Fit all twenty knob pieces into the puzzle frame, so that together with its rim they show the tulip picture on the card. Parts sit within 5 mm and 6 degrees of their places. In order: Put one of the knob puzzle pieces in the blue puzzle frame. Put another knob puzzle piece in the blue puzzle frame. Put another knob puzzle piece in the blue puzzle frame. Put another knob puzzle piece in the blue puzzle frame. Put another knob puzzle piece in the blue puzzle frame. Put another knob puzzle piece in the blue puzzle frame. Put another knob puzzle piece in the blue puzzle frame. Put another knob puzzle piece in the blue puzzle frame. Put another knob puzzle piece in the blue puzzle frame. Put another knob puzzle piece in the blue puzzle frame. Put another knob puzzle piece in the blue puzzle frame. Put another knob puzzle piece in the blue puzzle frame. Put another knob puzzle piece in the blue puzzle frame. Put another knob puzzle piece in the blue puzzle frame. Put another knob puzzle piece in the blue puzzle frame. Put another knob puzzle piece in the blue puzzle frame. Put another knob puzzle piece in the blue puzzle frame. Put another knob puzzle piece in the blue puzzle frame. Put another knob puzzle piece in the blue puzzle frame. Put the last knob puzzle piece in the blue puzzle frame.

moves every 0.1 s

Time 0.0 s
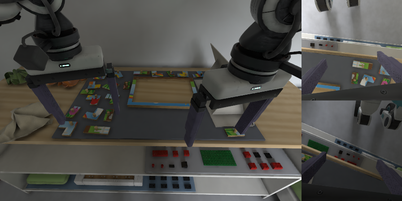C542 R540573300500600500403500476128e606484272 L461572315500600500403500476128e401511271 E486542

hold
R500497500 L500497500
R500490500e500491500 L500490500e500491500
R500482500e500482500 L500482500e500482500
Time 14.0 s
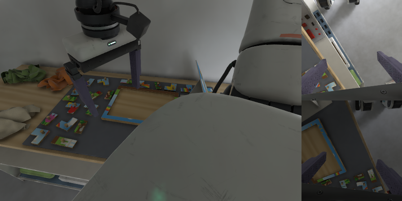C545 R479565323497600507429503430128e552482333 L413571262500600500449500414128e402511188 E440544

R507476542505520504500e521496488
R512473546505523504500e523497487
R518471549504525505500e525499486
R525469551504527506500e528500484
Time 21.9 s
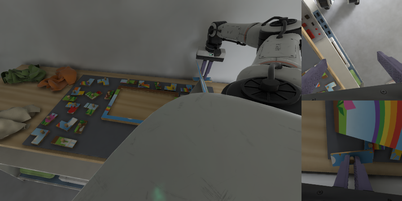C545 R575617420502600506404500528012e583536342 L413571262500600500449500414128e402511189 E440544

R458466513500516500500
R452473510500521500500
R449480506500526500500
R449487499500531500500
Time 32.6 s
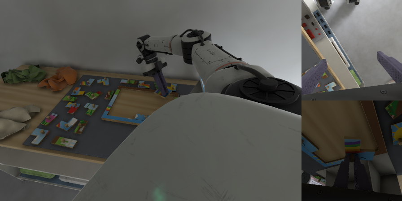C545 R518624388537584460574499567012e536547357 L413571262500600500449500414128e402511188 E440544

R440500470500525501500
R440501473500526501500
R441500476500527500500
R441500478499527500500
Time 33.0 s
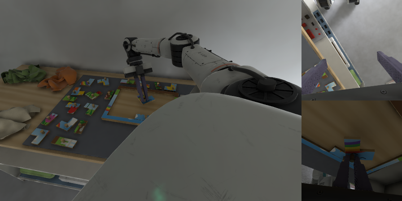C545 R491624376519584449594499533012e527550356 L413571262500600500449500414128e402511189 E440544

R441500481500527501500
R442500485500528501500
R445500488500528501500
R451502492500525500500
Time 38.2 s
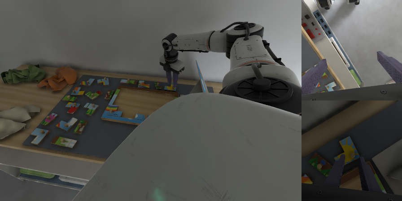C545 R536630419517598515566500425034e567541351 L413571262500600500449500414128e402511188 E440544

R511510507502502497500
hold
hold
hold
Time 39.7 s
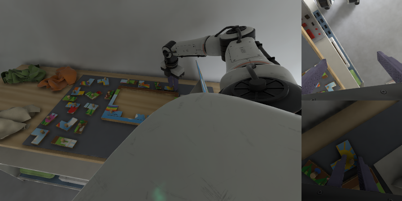C545 R537638420519597515565500424027e564543352 L413571262500600500449500414128e402511188 E440544

R500500500500500500473
hold
hold
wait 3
R500489500
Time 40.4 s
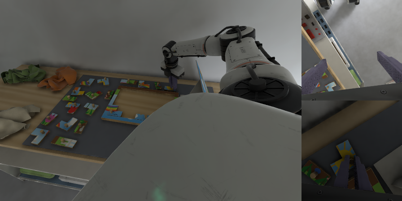C545 R537638420518597515565500424012e564543352 L413571262500600500449500414128e402511188 E440544

R500479499
R498476492
R496477483
R494484470500499500500
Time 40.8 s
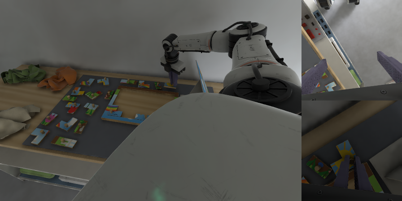C545 R536628416518597516565500424012e570540350 L413571262500600500449500414128e402511188 E440544

R491491458
R489496450
R489499446499500500500e518495490
R489501445499499500500e515497491
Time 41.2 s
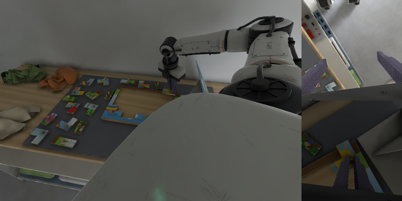C545 R532625395518597517566501425012e579536345 L413571262500600500449500414128e402511189 E440544

R488501445e511498493
R489501445498499500500
R489501446
R490502450
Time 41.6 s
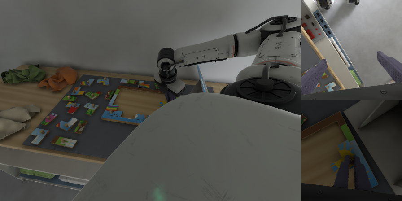C545 R526625371517597517567501426012e583535342 L413571262500600500449500414128e402511189 E440544

R491503458499499500500
R493505470
R496508481
R498515491
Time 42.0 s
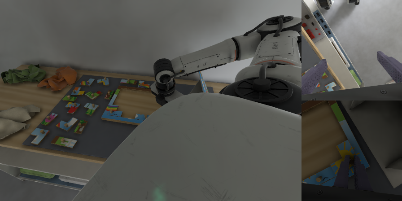C545 R523627357517597517568500427012e582535343 L413571262500600500449500414128e402511189 E440544

R499519498
R500513499
hold
hold
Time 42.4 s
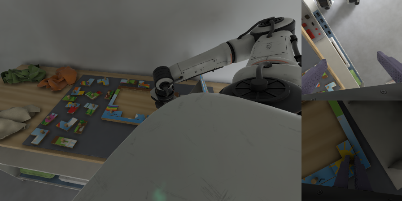C545 R523633357517597516568500427012e580536344 L413571262500600500449500414128e402511188 E440544

hold
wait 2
R500501501
R500503501
R501505500
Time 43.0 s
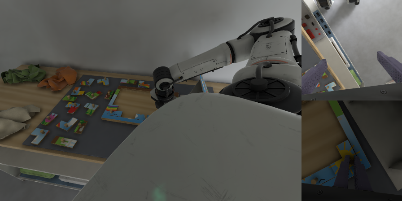C545 R523633357517597516568500427012e579536344 L413571262500600500449500414128e402511188 E440544

R501505499
R500505499
R500504500
R500502500
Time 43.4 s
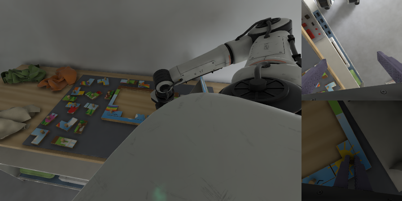C545 R523635356517597516568500427012e579536345 L413571262500600500449500414128e402511188 E440544

R500500499
R500500499
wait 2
R500500500500500500510
R500500500500500500509
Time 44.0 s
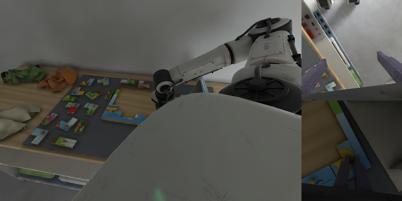C545 R523635356517597516568500427012e579536345 L413571262500600500449500414128e402511188 E440544

hold
hold
R500497500
R500489500
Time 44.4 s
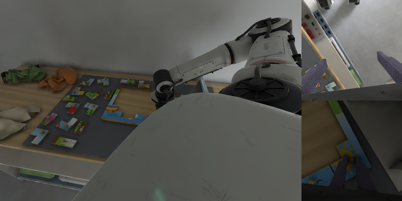C545 R523635356517597516568500427021e579536345 L413571262500600500449500414128e402511188 E440544

R500482502
R499483509500500499500
R497488519501499499513
R495492532501498499500
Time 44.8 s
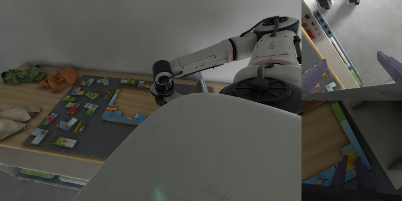C545 R523628361518597517569500427021e580535344 L413571262500600500449500414128e402511189 E440544

R495494542501498498500
R494496548502498498500
R493499552502497498500
R493500553502497499500
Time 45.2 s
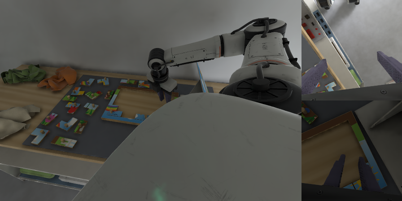C545 R520626381520596519571499430034e575538347 L413571262500600500449500414128e402511189 E440544

R493500553503497499500
R493499554504497498500
R493499554503497498500
R493500554503497499500e473506511
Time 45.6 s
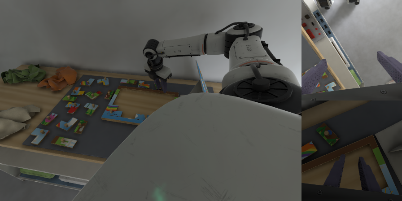C545 R517626405522595522574499433034e565541352 L413571262500600500449500414128e402511188 E440544

R493501552504497499500
R493505547504497498500
R495511539503497499500
R497513527502498499500
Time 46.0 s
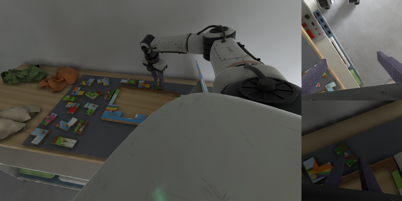C545 R515628425522594526577500436034e551545356 L413571262500600500449500414128e402511188 E440544

R498512516
R499507508
hold
hold
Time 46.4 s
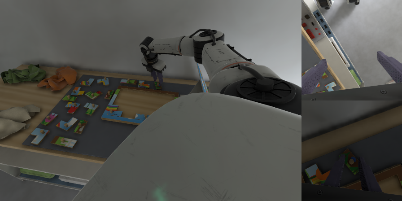C545 R514632430523594527577499436034e546547357 L413571262500600500449500414128e402511188 E440544

R500507500
R500514500501500500493
R501514500
R500509500
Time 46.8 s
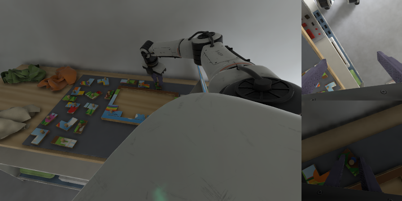C545 R515636430523593528577500436034e545548356 L413571262500600500449500414128e402511188 E440544

R499504499
hold
R500500500
R501500500500500500473
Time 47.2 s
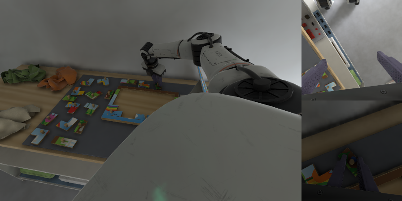C545 R514637429523593528577500436027e545549356 L413571262500600500449500414128e402511189 E440544

hold
hold
hold
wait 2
R499490500
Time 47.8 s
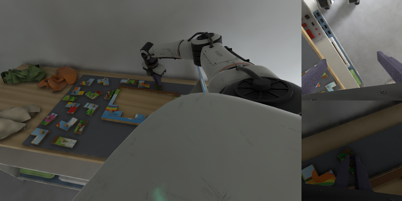C545 R515637429523593528577500436012e545549356 L413571262500600500449500414128e402511188 E440544

R499479500500499500500
R497475497500494500500
R493477493499488500500
R486484488499480500500
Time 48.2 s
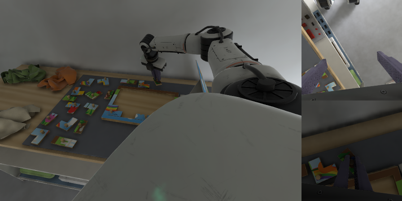C545 R512626427519593531585500448012e550545356 L413571262500600500449500414128e402511189 E440544

R481491484500472500500
R477496480500467500500
R476499478499465500500
R475501477499463500500
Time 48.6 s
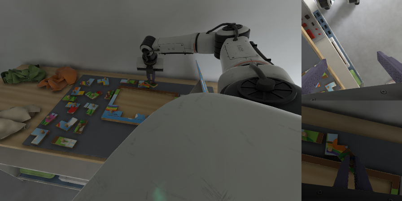C545 R502625418502593536600499497012e560542354 L413571262500600500449500414128e402511189 E440544

R475501477499463501500
R477501480500467501500
R481502483500473500500
R487504488499480500500
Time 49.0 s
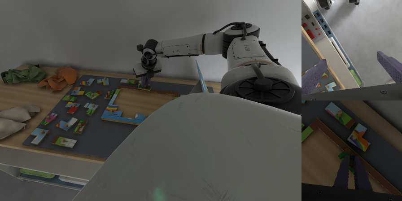C545 R492626410485593533591499542012e565541352 L413571262500600500449500414128e402511189 E440544

R492507492499487500500
R496514496
R499519499500499501500
R501513500
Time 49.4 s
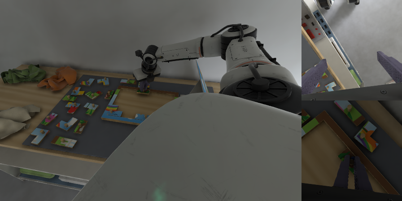C545 R491632409482593531587500549012e564542352 L413571262500600500449500414128e402511188 E440544

R500504500500500500500
R500500500
hold
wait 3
R500503500
